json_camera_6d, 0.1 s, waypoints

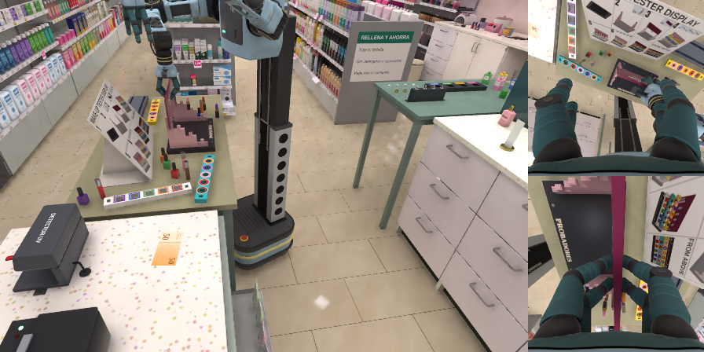R -405 -346 1333, -5 81 58, -98 7 -17, 2, tips 19 -8 130, 19 10 130, -19 10 130, -19 -8 130. L -415 -470 1032, -2 81 58, -52 -51 69, 112, tips 19 66 131, 19 -66 131, -19 -66 131, -19 66 131. Base. Camera 1610, 3 -81 -58
{"right": {"position": [-0.405, -0.346, 1.333], "rotation": [0.177, 0.578, -0.797, -0.983, 0.066, -0.170], "gripper": 0.002, "thumb": [0.019, -0.008, 0.130], "index": [0.019, 0.010, 0.130], "middle": [-0.019, 0.010, 0.130], "ring": [-0.019, -0.008, 0.130]}, "left": {"position": [-0.415, -0.470, 1.032], "rotation": [-0.851, 0.288, -0.438, -0.524, -0.506, 0.685], "gripper": 0.112, "thumb": [0.019, 0.066, 0.131], "index": [0.019, -0.066, 0.131], "middle": [-0.019, -0.066, 0.131], "ring": [-0.019, 0.066, 0.131]}, "base": [0.000, 0.000, 0.000]}

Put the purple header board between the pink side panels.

{"right": {"position": [-0.405, -0.348, 1.333], "rotation": [0.176, 0.578, -0.797, -0.984, 0.069, -0.167], "gripper": 0.008, "thumb": [0.019, -0.012, 0.130], "index": [0.019, 0.014, 0.130], "middle": [-0.019, 0.013, 0.130], "ring": [-0.019, -0.012, 0.130]}, "left": {"position": [-0.415, -0.470, 1.033], "rotation": [-0.852, 0.287, -0.439, -0.523, -0.506, 0.686], "gripper": 0.112, "thumb": [0.019, 0.066, 0.131], "index": [0.019, -0.066, 0.131], "middle": [-0.019, -0.066, 0.131], "ring": [-0.019, 0.066, 0.131]}, "base": [0.000, 0.000, 0.000]}
